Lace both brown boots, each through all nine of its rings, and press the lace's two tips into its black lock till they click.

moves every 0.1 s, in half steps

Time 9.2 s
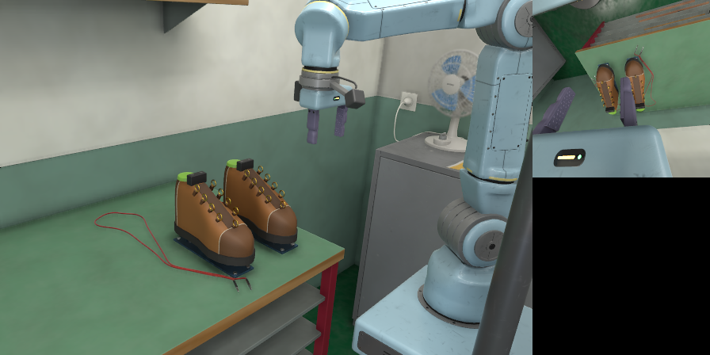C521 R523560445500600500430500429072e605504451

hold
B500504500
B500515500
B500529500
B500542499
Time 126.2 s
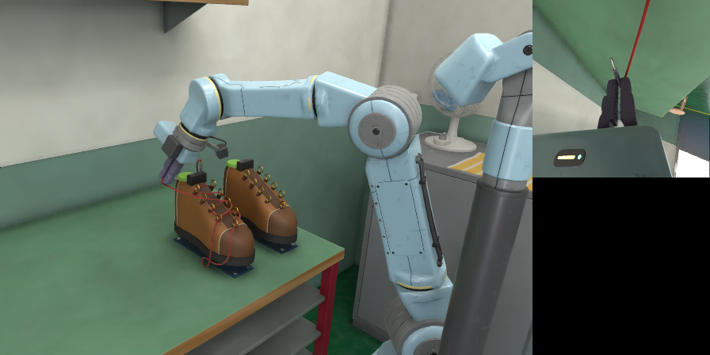C521 R452591464450586509565544438005e548544422

R542546497502498516500
R551548522499496510500
R548544536497496506500
R533532532
R517518520
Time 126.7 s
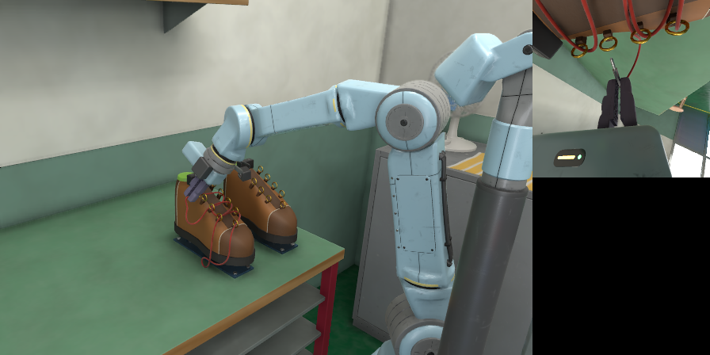C521 R463602470443582507563548439005e559542424

R506508508
hold
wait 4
R500502503
R504504507503504497500
R504506510507506493500
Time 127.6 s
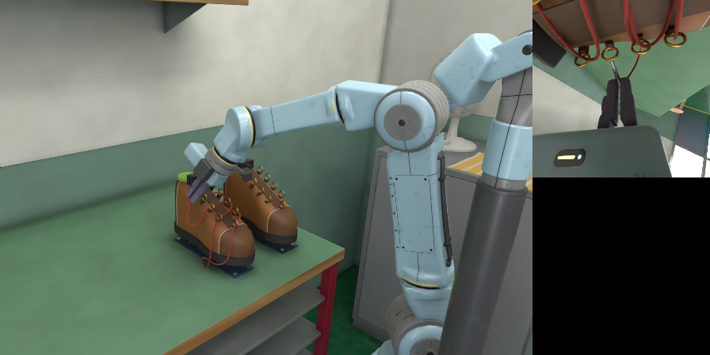C521 R464603472445583509563548439005e559542424

R503508508513510487500
R502510510518514481500
R503508508521514481500
R504506510518512484500
R504506510514512486500
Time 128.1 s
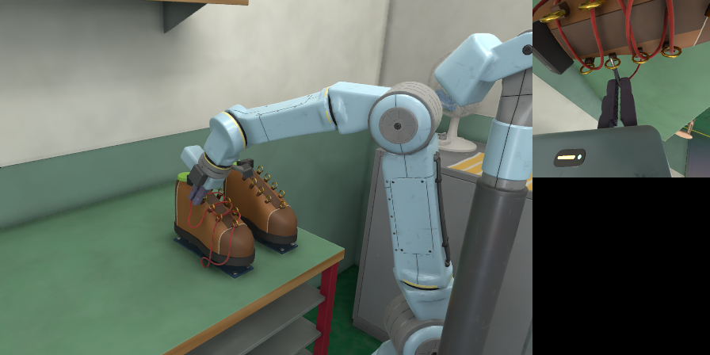C521 R465605474459587527563548439005e555542422

R506504511511508489500
R506502508507504493500
R509500508
R507502507
R506502506
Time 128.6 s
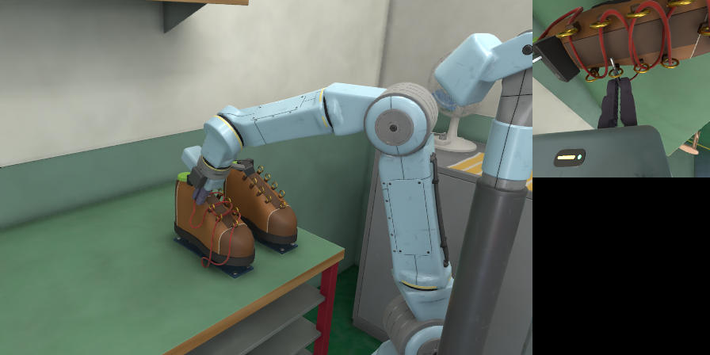C521 R467606477466588533563548439005e554543421

R503500503
R501500501
hold
hold
hold
R500500500500500500510
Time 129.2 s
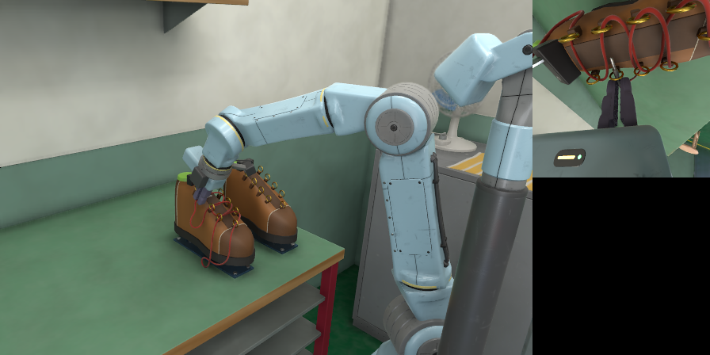C521 R467606477465588533563548439005e554543421

R500500500500500500506
hold
hold
R501500499500500500509
R507490496
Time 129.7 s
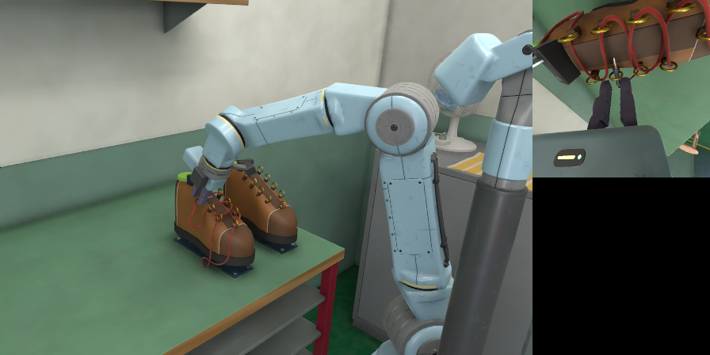C521 R468606477466588533563548439018e554543421

R514476491500500500512
R533484498496498504500
R550504509490494510500
R537524519489492511500
R504536521492494509500
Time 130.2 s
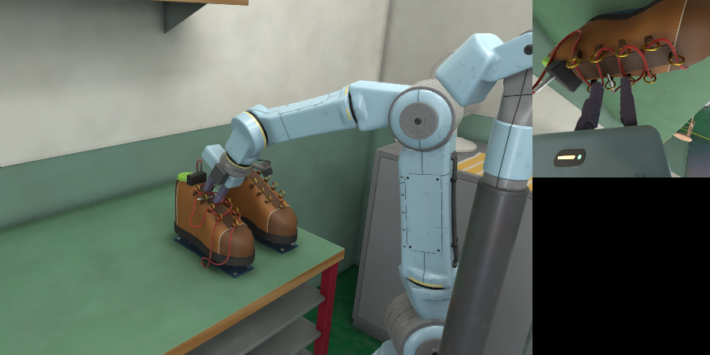C521 R476605478459587527562549439026e564541423

R489530514496496504500
R493512507
R492496506501500499500
R483488514503502497500
R483488514
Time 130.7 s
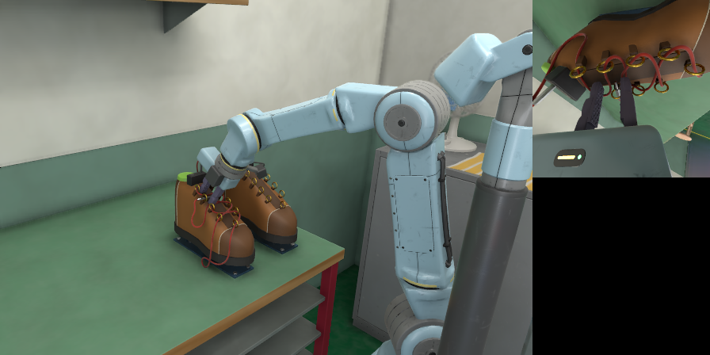C521 R472607482458587526563549439026e559542424

R493494507
hold
R500498500500500500474
hold
R500500500
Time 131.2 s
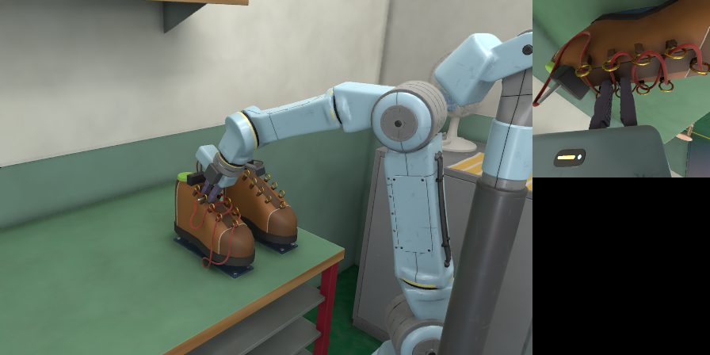C521 R472607483458587526563548439007e558542424

hold
hold
hold
hold
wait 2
R506500500496526501500
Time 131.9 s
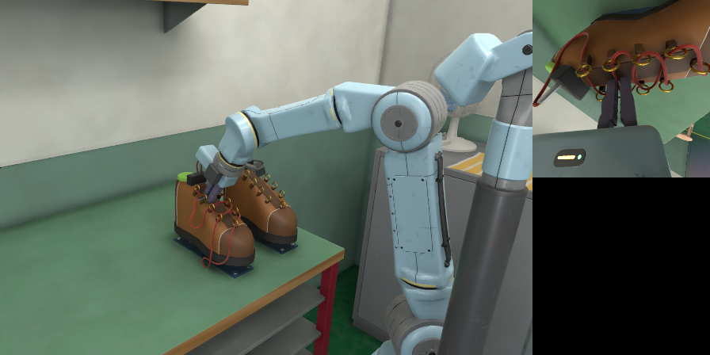C521 R472607483458587526563548439005e558542424

R513500501496550499500
R518498504508546486500e481502479
R521492507520532469500
R523486505524524464500
R524484507520520469500
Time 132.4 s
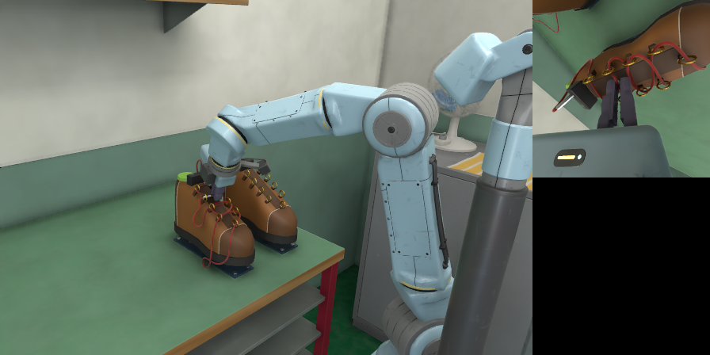C521 R477605484485588546546547425005e553543419

R517478503511512480500
R507470501503502491500
R487464507486492494500
R466464514469484492500
R453466519462478490500
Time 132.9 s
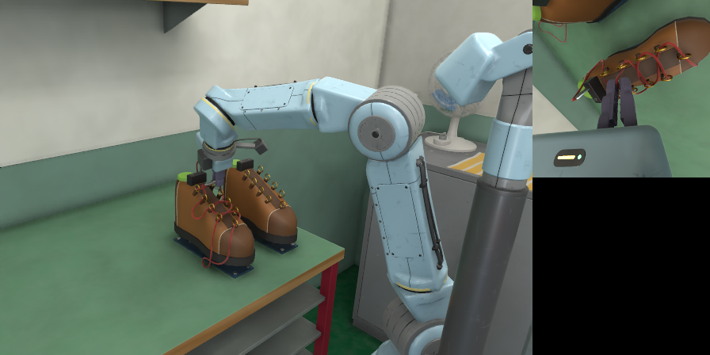C521 R476597485496591540552536423005e546545420

R452470520462478490500
R452478523463480492500
R452484523465480490500
R466496523470482493500
R479516521476486496500
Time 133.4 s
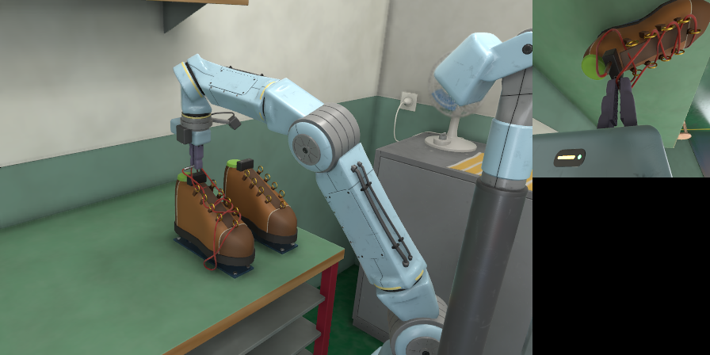C521 R464591491499600507568506427005e525556435

R494524517483490497500
R504524510
R509514503
hold
hold
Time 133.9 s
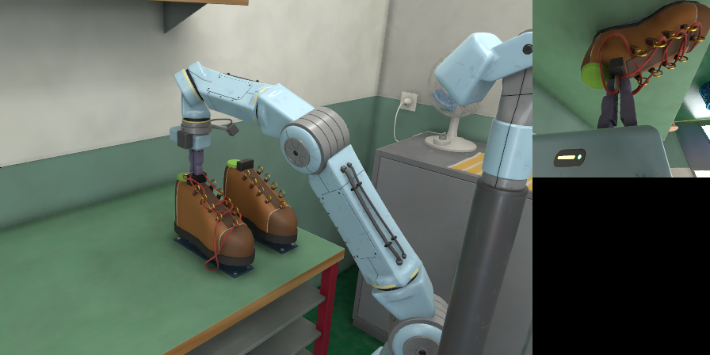C521 R464596494500600500572500430005e523558440

hold
hold
R500500500500500500510
R500500500500500500507
hold
hold
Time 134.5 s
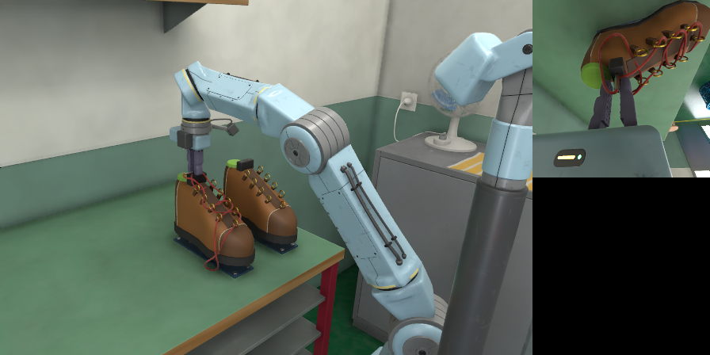C521 R464596494500600500572500430013e523558440

R500500497
R496498490
R490498482
R480500475
R474500475
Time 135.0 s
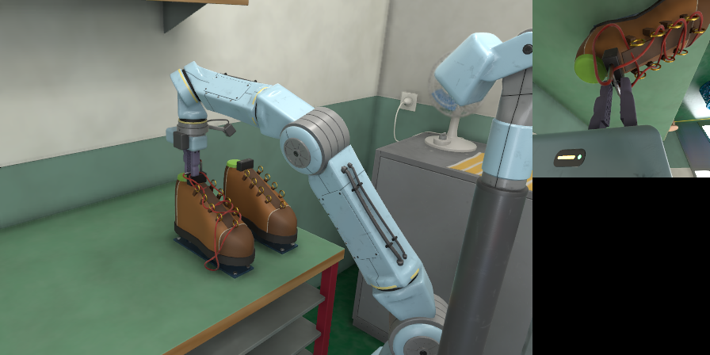C521 R461596490500600500572500430013e523558438

R481502485
R491502497
hold
hold
R501500501500500500487
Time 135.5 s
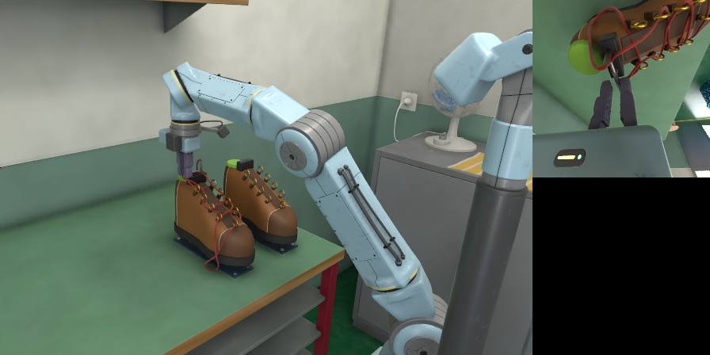C521 R459596489500600500572500430013e521559438

hold
R500500500
hold
hold
hold
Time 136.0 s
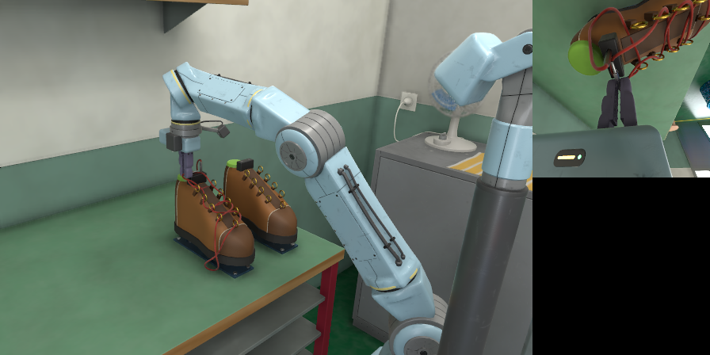C521 R459596489500600500572500430005e521559438

hold
hold
R494486497497502503500e494506500
R490470496493510507500
R496458501492534514500
R509448514492562520500
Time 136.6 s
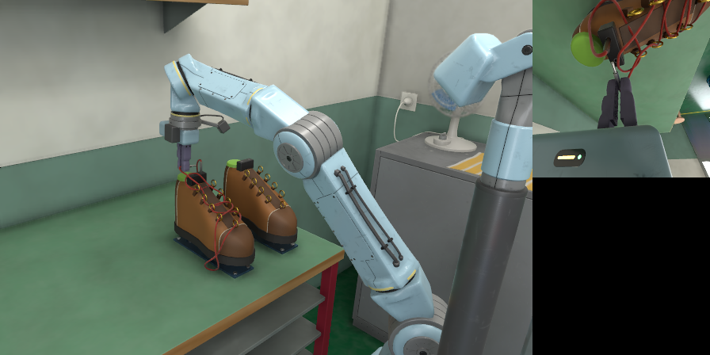C521 R457592488496600497567500426005e521560439

R521446524495582520500
R527450532499594516500
R531452534500596514500e517484477
R533452535500598514500
R534454536500598514500
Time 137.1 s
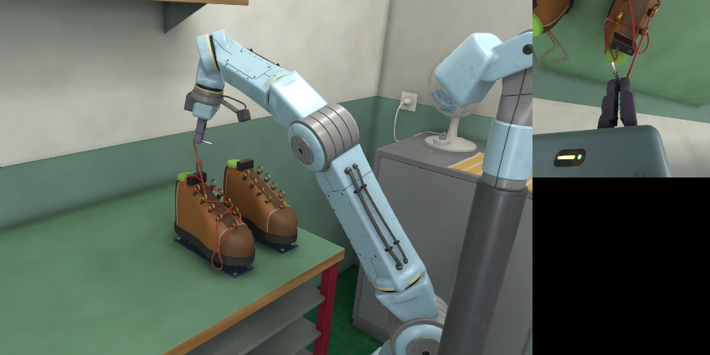C521 R465576497478597507481503402005e527555435

R537458536502602516500
R537478531500598520500e507492467
R538500527499594524500e508490455
R538518524499588527500e511488449
R540528522499586530500e508490443
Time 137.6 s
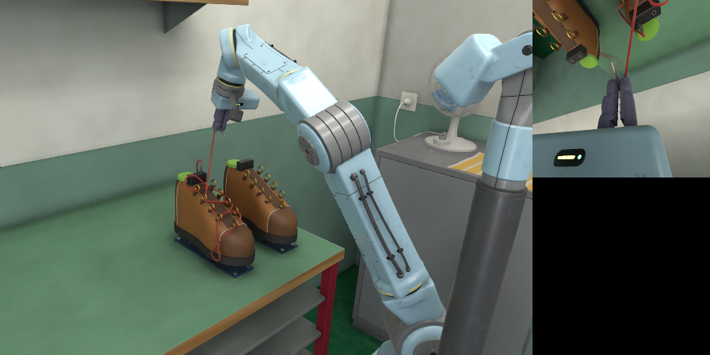C521 R475573505475593528411490455005e529553425

R541536521499590533500
R545538522499596533500
R547538521499596533500e457526444
R545540519502594533500e439542448
R533540507502580527500e433550454
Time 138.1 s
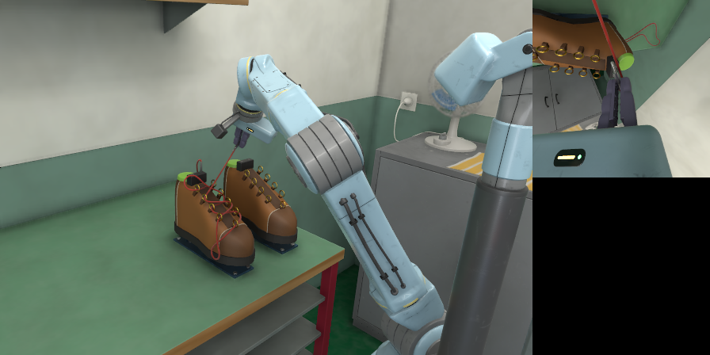C521 R487583511481586548416460538005e522557410

R515542490502562521500
R491548469503540511500
R468552449504518501500
R463544452503508497500
R469532466503502497500
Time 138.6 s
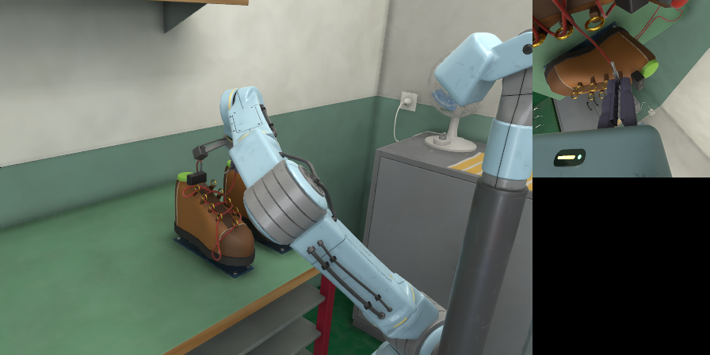C521 R484596502491583556437452561005e508571396

R484516487
hold
hold
R500500500
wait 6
R497502497499500501500
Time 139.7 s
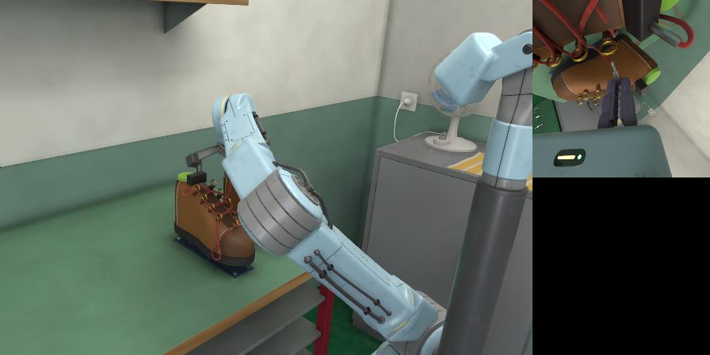C521 R482598500492582556437452561005e507572394

R491504494
R490506493497498503500
R490506493496496504500
R493506496494496506500
R491508497489492511500
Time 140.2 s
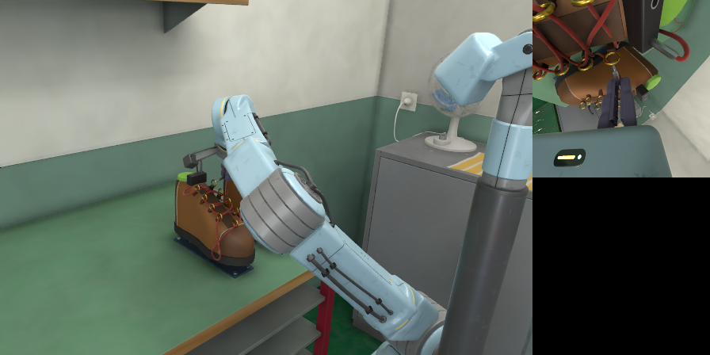C521 R479600499488584553437452561005e508571394

R490510499480486517500
R491508497478484520500
R489508494482486519500
R489506492486488514500
R490502493490492510500
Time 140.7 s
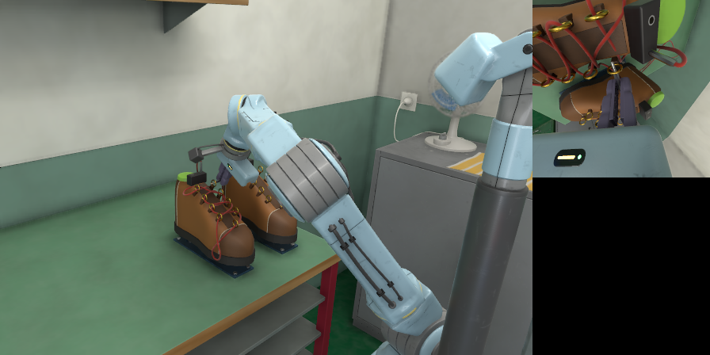C521 R477602498468588536437452561005e517562401

R493500493
R500500500500500500500
R499500499
hold
hold
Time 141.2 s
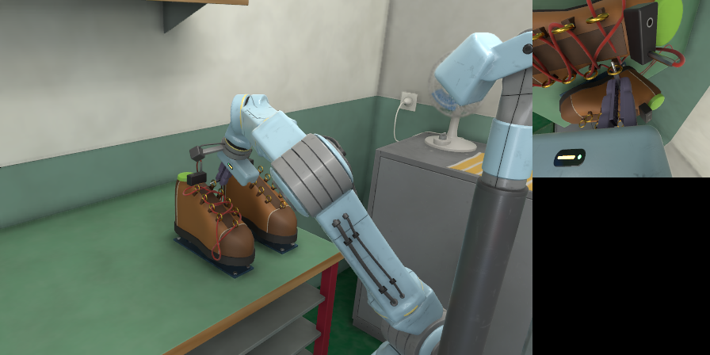C521 R477602498466588535437452561005e518561401

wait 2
R504500501
R509498506501500499500
R516494510511508489500
R518490510521516479500
R513488504525520474500
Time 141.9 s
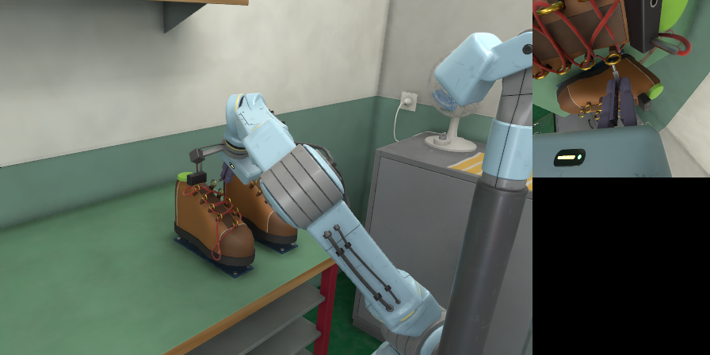C521 R479601499476587543437452561005e515564399

R510486501527520476500
R506490500518512484500
hold
R501500501
hold
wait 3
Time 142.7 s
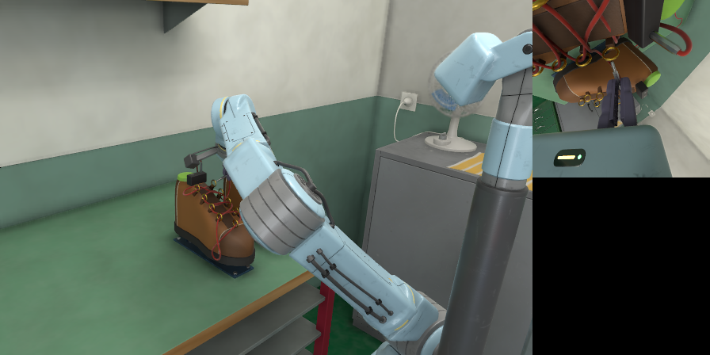C521 R481599499490583555437452561005e508572393

R499502499499500501500
R494504497496498504500
R490506496493496504500
R490510496487490510500
R489512497482486519500
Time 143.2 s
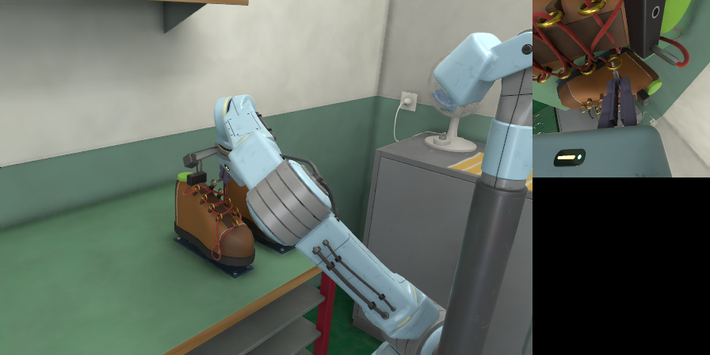C521 R479600498484585550437453561005e510569395

R493508499479486521500
R490508496480486517500
R490504493486488514500
R489502492490492510500
R493502493494496506500
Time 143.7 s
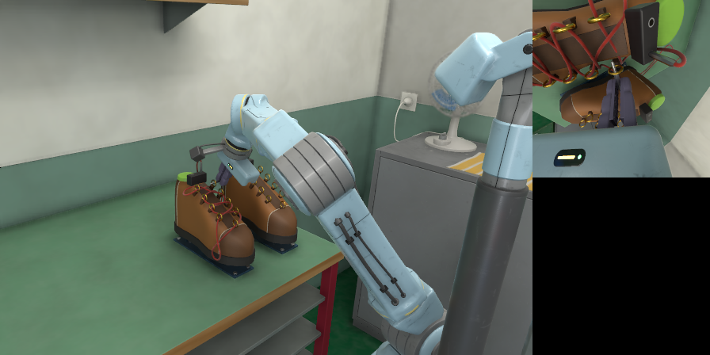C521 R477602497466588534437452561005e519560402

R500500500500500500500
R500500500500500500500
hold
R499500499500500500500
hold
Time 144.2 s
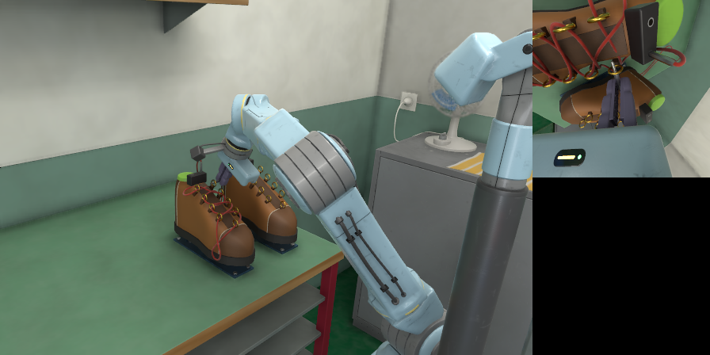C521 R477602497466588534437452561005e519560402

hold
R503500503
R509500506501502499500
R516494510511508489500
R516490510521516479500
R514488506527520473500
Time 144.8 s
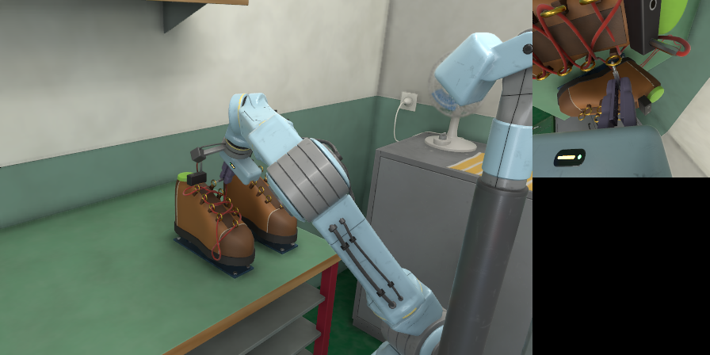C521 R479601499475587542437452561005e515564399

R511486503528520474500
R506490500518512484500
hold
hold
hold
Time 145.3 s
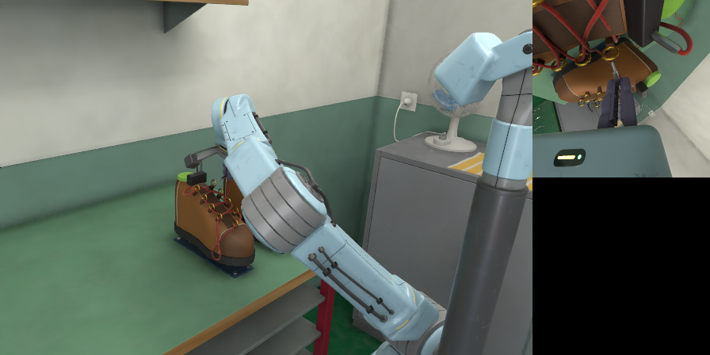C521 R481599499490583555437452561005e509571393

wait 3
R499502499
R494504497497498503500
R490506496494496506500
R490508496489492511500
R489510497480486517500
